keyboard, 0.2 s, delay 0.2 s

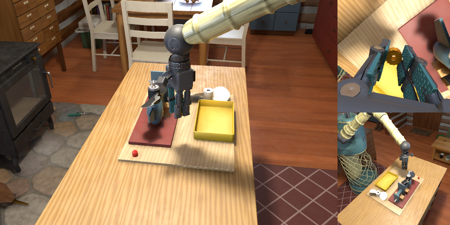R 22 558 888, -1 100 0, -46 0 89, 25. Camera 720, -1 54 84, 100 2 0

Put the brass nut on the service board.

> d6 f40 s8 e19 x25
